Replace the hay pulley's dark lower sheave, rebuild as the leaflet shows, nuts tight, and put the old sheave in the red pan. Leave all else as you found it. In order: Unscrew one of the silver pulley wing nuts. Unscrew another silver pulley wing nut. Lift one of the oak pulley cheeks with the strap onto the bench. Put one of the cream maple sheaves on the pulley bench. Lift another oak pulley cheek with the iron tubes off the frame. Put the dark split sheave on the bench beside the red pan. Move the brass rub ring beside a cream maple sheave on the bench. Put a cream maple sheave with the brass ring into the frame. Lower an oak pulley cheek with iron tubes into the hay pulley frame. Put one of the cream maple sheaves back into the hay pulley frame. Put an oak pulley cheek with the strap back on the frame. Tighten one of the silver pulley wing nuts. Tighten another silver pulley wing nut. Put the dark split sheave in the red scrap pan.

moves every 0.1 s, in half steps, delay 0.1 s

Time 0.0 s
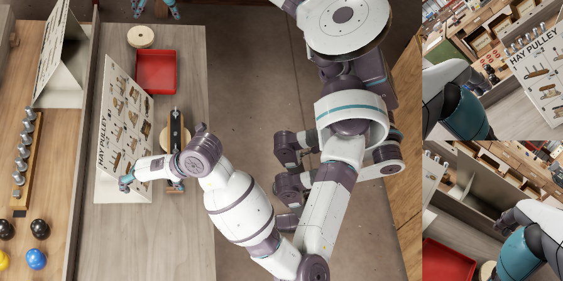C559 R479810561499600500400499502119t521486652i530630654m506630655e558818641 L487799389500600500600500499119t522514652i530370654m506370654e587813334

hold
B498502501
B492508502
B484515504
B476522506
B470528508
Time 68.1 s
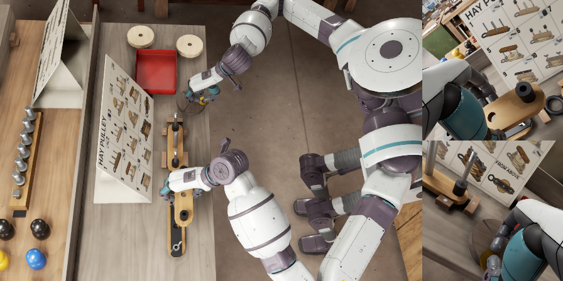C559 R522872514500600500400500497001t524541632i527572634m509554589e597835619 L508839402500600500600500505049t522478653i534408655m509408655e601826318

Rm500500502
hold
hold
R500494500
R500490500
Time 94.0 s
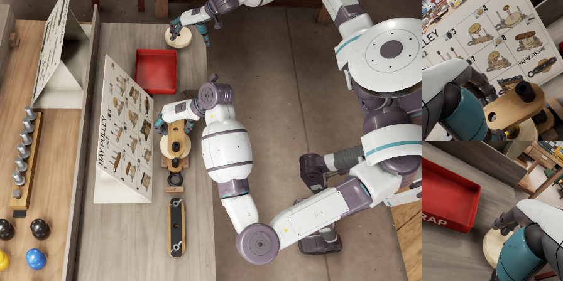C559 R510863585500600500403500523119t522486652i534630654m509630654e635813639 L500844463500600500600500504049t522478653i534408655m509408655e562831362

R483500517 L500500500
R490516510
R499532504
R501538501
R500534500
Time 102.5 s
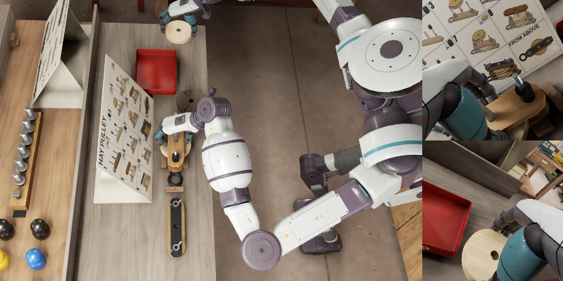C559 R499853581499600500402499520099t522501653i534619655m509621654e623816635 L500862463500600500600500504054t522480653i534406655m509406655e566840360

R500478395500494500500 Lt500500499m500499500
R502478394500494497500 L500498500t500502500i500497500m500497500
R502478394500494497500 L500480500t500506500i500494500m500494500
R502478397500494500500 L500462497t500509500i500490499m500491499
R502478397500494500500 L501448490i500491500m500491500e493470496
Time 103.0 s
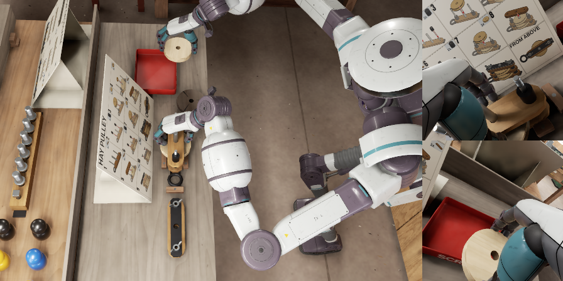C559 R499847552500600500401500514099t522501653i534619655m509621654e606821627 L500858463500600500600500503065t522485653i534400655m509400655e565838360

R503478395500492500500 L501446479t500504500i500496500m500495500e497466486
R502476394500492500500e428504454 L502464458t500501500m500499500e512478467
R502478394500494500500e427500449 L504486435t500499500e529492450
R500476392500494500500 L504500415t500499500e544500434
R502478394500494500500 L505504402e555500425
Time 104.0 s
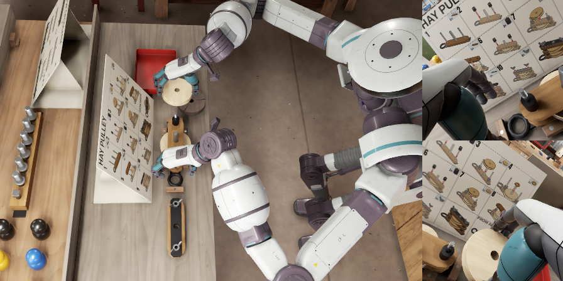C559 R500838494500600500400500503099t522501653i534619655m509621654e567823594 L502853421500600500600500504073t521488653i534396655m509396654e588833329

R502498394500492500500 L506518401501498499500e572492439
R502498397500494500500 L506520401e574490443
R502498402500494500500 L505518402e574490449
R502504419 L505522411e568490455
R501512443499496501500 L504526424e560494463
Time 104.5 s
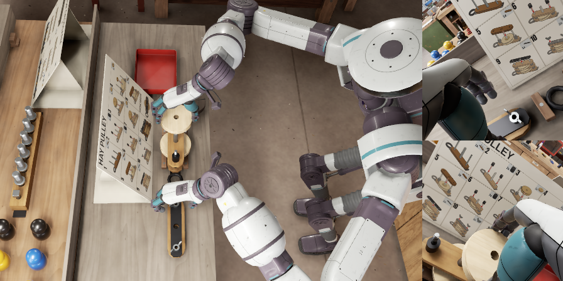C559 R501838467500600500400500498099t522501653i534619655m509621654e554822573 L504858395500600500600500505072t521488653i534396655m509396654e608830314

R501520470 L503532450e541498478
R500522489 L502534477
R501516499 L501526493
R500504500
hold
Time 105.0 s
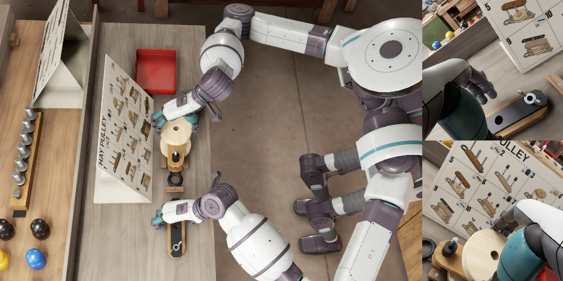C559 R500842463500600500400500496099t522501653i534619655m509621654e553824570 L504865388500600500600500505072t521488653i534396655m509396654e614830311

hold
R499500501
R499502501
R500504500
R500506500
R500508500
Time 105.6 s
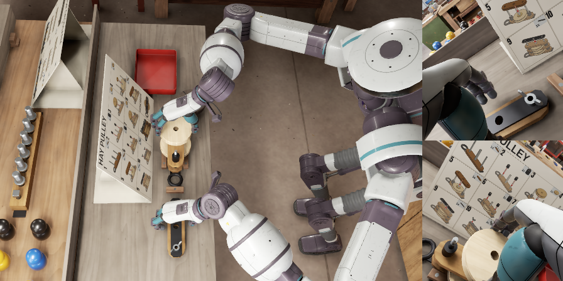C559 R500843463500600500400500496099t522501653i534619655m509621654e554825571 L504864388500600500600500505072t521488653i534396655m509396654e614830311

R500508500 L500502500
R500508500 L499516501
R500506500 L499530501
R500504500 L500538500
L501534499
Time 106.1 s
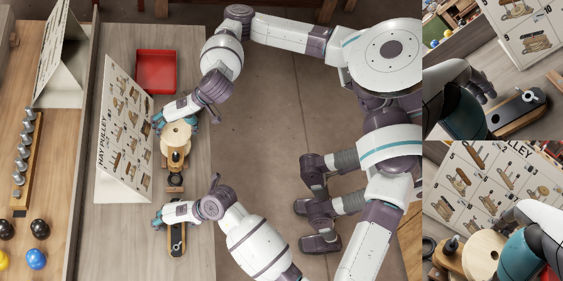C559 R500845463500600500400500496099t522500653i534619655m509621654e554826571 L504870388500600500600500505072t521488653i534396655m509396654e615832311

L501520499
hold
hold
Lt500498500i500501500m500502500
Lt500494500i500505500m500505500
Lt500491500i500508500m500508500
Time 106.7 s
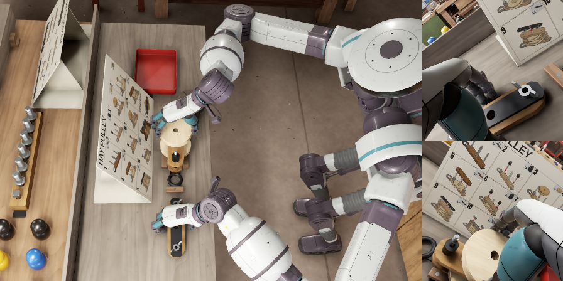C559 R500845463500600500400500496099t522500653i534619655m509621654e554826571 L504872388500600500600500505069t522487653i534397655m509398654e615833311

Lt500489500i500510500m500510500
Lt500489500i500511500m500511500
Lt500490500i500507500m500503500
Lt500496499i499503499m500503499
Lt501481496i499510498m500509497
Lt503467491i498518496m499517494
Lt503463490i498520496m499519494
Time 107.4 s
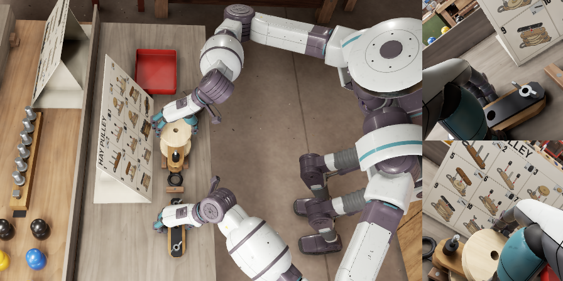C559 R500845463500600500400500496099t522500653i534619655m509621654e554826571 L504873388500600500600500505050t522476653i534406655m509406654e615833311

Lt504461489i498522495m499521494
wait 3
R501512499
R501526499
R500538500
R499542501
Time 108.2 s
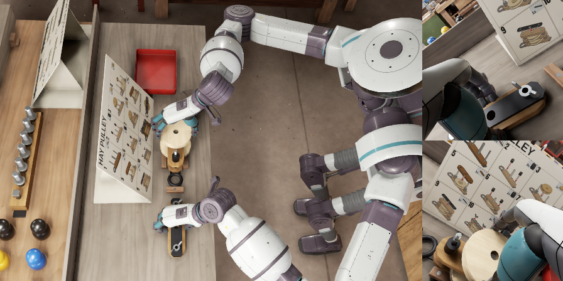C559 R500849463500600500400500496099t522500653i534619655m509621654e555828571 L504873388500600500600500505049t522476653i534407655m509407654e615833311

R500536500
R501528499t501532500i498483502m500483500
R500520500t500511501i499494501m500494500
R501510501t500499500i500501500m500501500
R501502501
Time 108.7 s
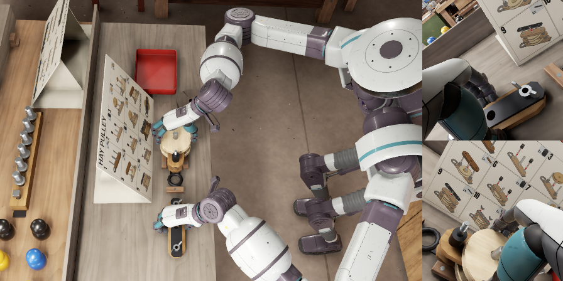C559 R500857463500600500400500496101t521499653i534620655m509621654e556832572 L504873388500600500600500505049t522476653i534407655m509407654e615833311

Ri500501500m500501500 L500498500
R500502500t500501500i500501500m500501500 L500484500
R500498500t500498500i500503500m500503500 L500464503
R500478500t500492500i500506500m500507500 L499432507
R501454501t500489499i499507499m500507500 L499408516e475472506
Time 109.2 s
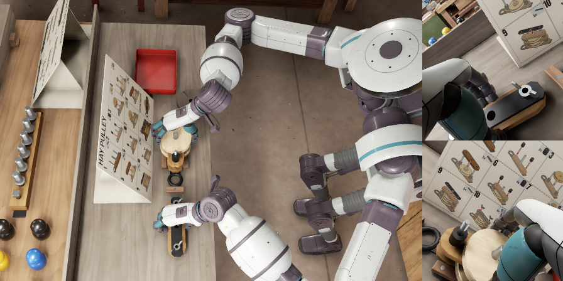C559 R500857463500600500400500496107t521496653i534624655m509624654e556831572 L504868388500600500600500505049t522477653i534407655m509407654e614832312

R502434504t500491498e490472490 L498404537e458472515
R502426510t500496499 L499414559e440480528
R501440534 L496426576
R501464562 L495430584
R504482589 L495444592
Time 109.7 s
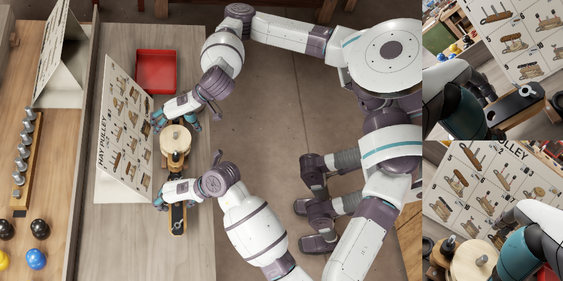C559 R501840468499600500400499496119t521486652i534629654m509630654e556824577 L503845402500600501600500505049t522477653i534407655m509407654e598827320

R507494603 L497458599
R505498607 L495478603e425494564
R505498607 L494490605e428496567
R505496607 L495496603e432500571
R505498607 L497498605e434502575
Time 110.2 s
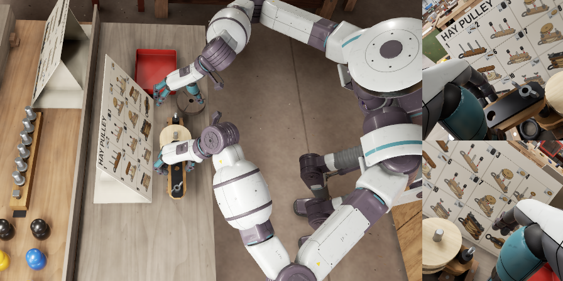C559 R502839496499600500400499496119t521486652i533629654m509630654e572823600 L502838429500600500600500505049t522477653i534407655m509407654e578826338

R505496607 L495494606499502501500e437500578
R507498603t500503501i500496501m500498500 L497496605e441500579
R505496582t500507501i500492501m500494500 L495496598e448496578
R503498558t500510501i500490500m500491500 L495498584e459496566
R502498530t500510501i500490500m500489501 L497506555e476502543
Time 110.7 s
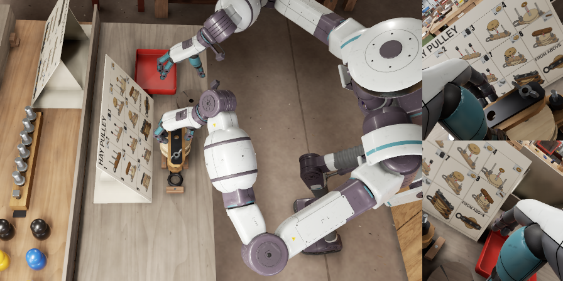C559 R503838522499600500400499496113t521491653i533623655m509626654e589821617 L501838457500600500600500504049t522477653i534407655m509407654e563826359

Rt500510500i500490500m500489500 L499512527e489508523
Rt500510500i500490500m500489500 L500510508e497508506
R500500497t500511500i500489500m500489500 L501502501e500502500
Rt500511500i500489500m500489500 Lt502461488e501500499
Rt500511500i500489500m500489500
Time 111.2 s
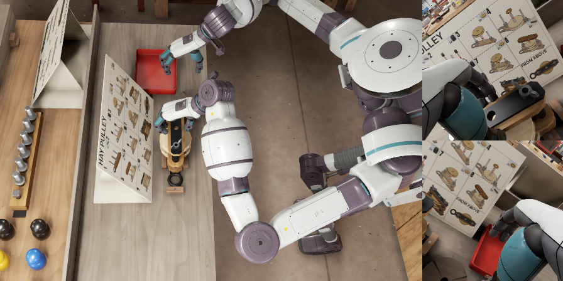C559 R503838524500600500400499496080t521507653i533606655m509609655e590821617 L500840463500600500600500504049t522477653i534407655m509407654e561827362

Rt500510500i500490500m500489500
Rt500509500i500495500m500495500
Rt500502500i500496500m500495500
Rt500502500m500496500 L500498500
Rt500500499i500499500m500499500
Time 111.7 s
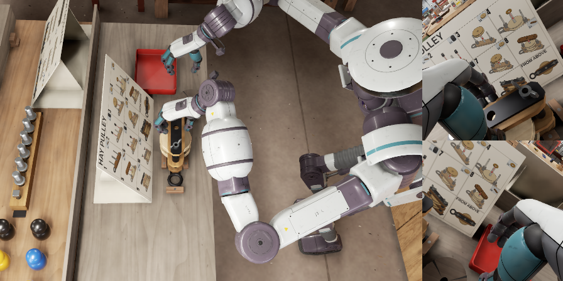C559 R503838525500600500400500496057t521519653i533595655m509597655e590821617 L500840463500600500600500504049t521477653i534407655m509407654e561827362

Rt501512498i500494499m500495498 L500500500
Rt500501500i501500500m500499500 L500502500
Rt500505500i500498500m500497500 L500506500
Rt499496501i500503500m500501501 L500506500
L500506500
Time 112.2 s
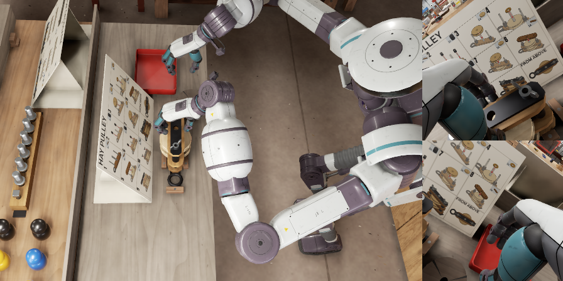C559 R503838525499600500400499496048t522524653i534592654m509593654e590821617 L500842463500600500600500504049t521477653i534407655m509407654e562828362

L501504499
Rt500499500 L503502500
hold
hold
L501502501
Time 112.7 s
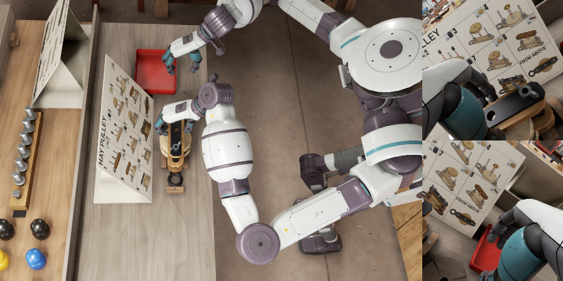C559 R503838524499600500400499496052t521522653i533594654m509594654e590821617 L500843463500600500600500504049t521477653i534407655m509407654e562829361

L501506501
L501510501
L501512499
L501512499
L500512500
